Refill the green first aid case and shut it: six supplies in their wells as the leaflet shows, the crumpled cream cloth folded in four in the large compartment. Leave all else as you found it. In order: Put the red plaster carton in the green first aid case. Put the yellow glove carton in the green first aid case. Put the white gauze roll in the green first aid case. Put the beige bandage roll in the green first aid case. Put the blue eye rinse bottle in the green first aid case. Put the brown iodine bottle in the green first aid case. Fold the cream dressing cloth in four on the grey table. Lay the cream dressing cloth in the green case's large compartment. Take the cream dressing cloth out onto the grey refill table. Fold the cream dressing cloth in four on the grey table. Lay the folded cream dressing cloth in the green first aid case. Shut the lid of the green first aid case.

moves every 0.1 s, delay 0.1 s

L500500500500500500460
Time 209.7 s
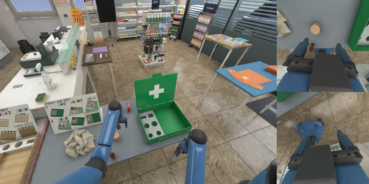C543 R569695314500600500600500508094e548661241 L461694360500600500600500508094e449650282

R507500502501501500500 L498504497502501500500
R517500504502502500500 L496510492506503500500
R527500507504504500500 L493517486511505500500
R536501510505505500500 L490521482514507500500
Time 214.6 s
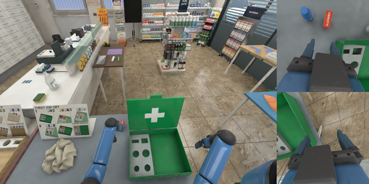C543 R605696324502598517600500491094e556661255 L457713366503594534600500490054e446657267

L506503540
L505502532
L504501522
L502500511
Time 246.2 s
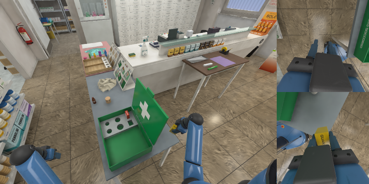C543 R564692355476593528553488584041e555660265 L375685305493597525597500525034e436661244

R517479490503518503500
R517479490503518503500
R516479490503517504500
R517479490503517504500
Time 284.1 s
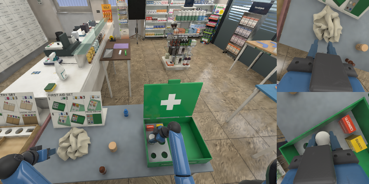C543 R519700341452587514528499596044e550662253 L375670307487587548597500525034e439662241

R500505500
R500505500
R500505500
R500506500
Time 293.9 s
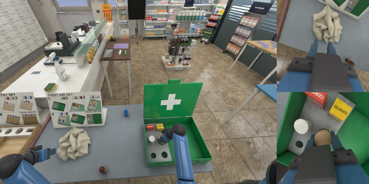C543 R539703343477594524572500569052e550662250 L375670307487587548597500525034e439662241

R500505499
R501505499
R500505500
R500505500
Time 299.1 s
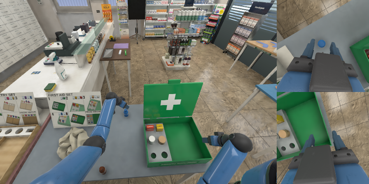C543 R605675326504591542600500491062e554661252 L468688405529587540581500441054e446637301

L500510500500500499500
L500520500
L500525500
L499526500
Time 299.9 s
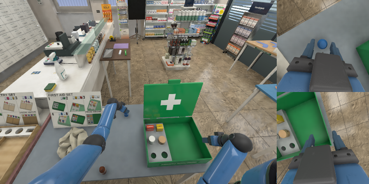C543 R605675326504591542600500491062e554661252 L468702405530586540581500441054e446635303

hold
L500499499500500500461
hold
L500500500
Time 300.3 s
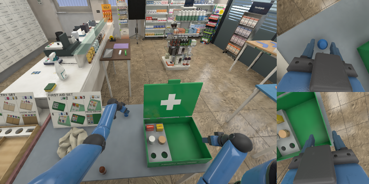C543 R605675326504591542600500491062e554661252 L468703405530586541581500441054e446635303

hold
hold
hold
hold
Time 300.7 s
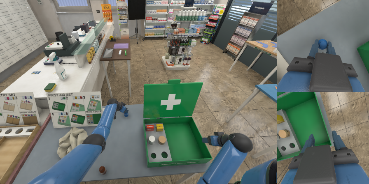C543 R605675326504591542600500491062e554661252 L468703405530586541581500441023e446635303

hold
hold
L500500499500500500490
hold
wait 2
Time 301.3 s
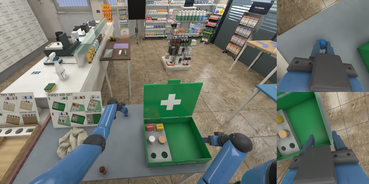C543 R605675326504591542600500491062e554662252 L468703405530586541581500441022e446635303

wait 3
L500485500
L500469500
L501456500500501500500
L503451497
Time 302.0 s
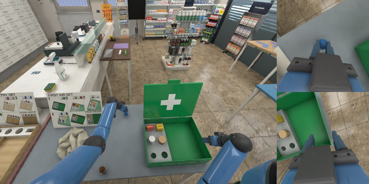C543 R605675326504591542600500491062e554661252 L468697405530586541581500441022e446636301

L510452488500504500500
L520458478500507500500
L529471468500510499500
L534483461500511499500
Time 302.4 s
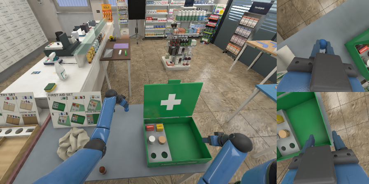C543 R605675326504591542600500491062e554661252 L473677400532586539578500437022e448639298

L536493458500512500500
L536498457500513500500
L537500457499513500500
L537500457499513500500
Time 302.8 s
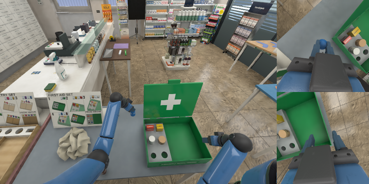C543 R605675326504591542600500491062e554661252 L488672382538586533565500424022e452647288

L537500457500513499500
L536500457500513499500
L536500457500512500500
L536500456500512500500
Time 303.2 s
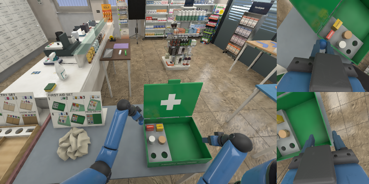C543 R605675326504591542600500491062e554661252 L504672364544586525550500413022e455652278

L536499457499513499500
L536499457499513499500
L535500457500512500500
L535500457500512500500
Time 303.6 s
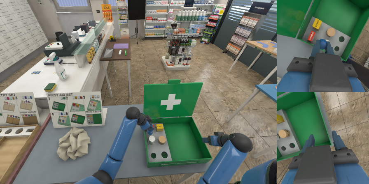C543 R605675326504591542600500491062e554661252 L520672345548586516533500406022e458655270

L534502457500513500500
L533506459500512500500
L529512465500510499500
L523518472499508499500
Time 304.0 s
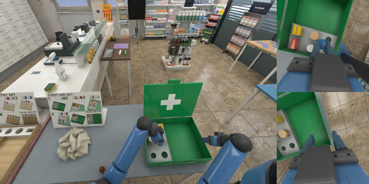C543 R605675326504591542600500491062e554661252 L535674326550586508515500401022e462656264

L513526483499505500500
L505532492500502500500
L501531497
L500525500
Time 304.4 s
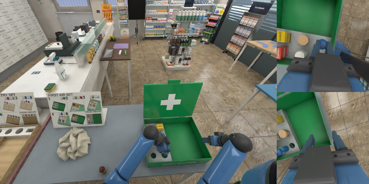C543 R605675326504591542600500491062e554661252 L542685318550586503507499400022e461657259

L500514500
hold
hold
hold
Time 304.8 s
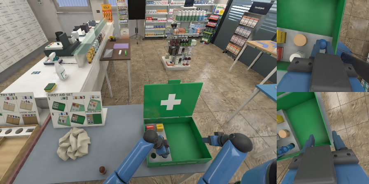C543 R605675326504591542600500491062e554661252 L542692318551586503507500400022e460658258

hold
L499500500
L499502500
L500504501
L500505501
L500505500
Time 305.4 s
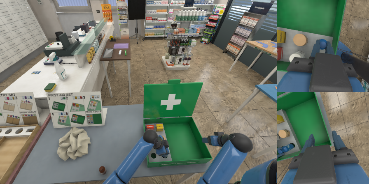C543 R605675326504591542600500491062e554661252 L542693318550586503507500400022e460658258

L500505500
L500505500
L500505500
L500505500
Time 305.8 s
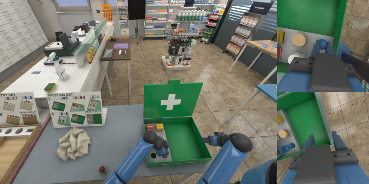C543 R605675326504591542600500491062e554661252 L542695318551586503507500400022e459658258

L500505500
L500505500
L500505500
L500505500
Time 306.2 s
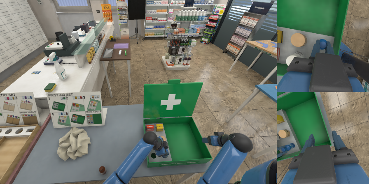C543 R605675326504591542600500491062e554661252 L542698318551586503507500400022e459658257

L499505499
L499505499
L500505500
L500504500
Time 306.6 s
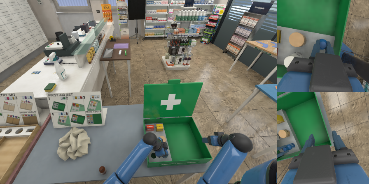C543 R605675326504591542600500491062e554661252 L542700318551586503507500400022e459658257

L500502500
hold
hold
L500499500500500500514
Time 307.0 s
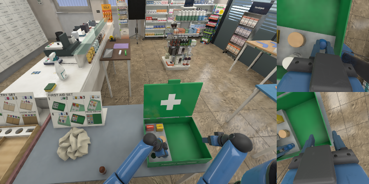C543 R605675326504591542600500491062e554661252 L542702318550586503507500400022e459658257

L500499500500500500510
hold
hold
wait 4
R486500501500496500488 L497487500
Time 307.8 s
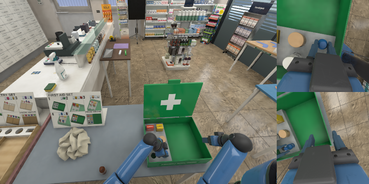C543 R605675326504591542600500491062e554661252 L542702318550586503507500400032e459658257

R470502502500491500500 L492475501500498500500
R456503502501486501500 L476475505500492500500
R448503502501483501500 L459482508499487500500
R445502502501482501500 L450488510499484501500
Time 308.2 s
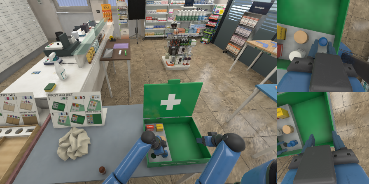C543 R593676327498590543600500504054e550662248 L537694319550586506512500401032e456659256

R445503503501482501500 L448492510499483501500
R445504503500482501500 L448494510499483501500
R445504502500482502500 L448495511499483501500
R445503502501482502500 L447495510499483501500
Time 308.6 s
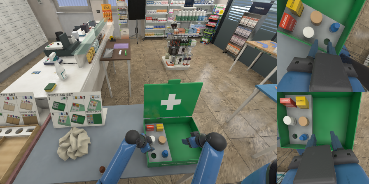C543 R570677328486590541595501530050e546661240 L515689323547587517536499407032e448661248

R445503501501481501500 L447495509499483501500
R446504499501481501500 L446495508499483501500
R446504498501482502500 L446495507499483501500
R447503497500482502500 L446495505500483501500
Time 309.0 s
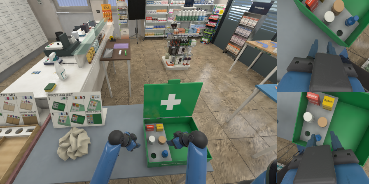C543 R546679328475590536583501555050e548661236 L492687327541587527559497419032e443662240

R448503495500481501500 L446496502499483501500
R448504494501481501500 L446496500499483501500
R448504492501482502500 L446495499499483501500
R450504490500482502500 L445495496499483502500
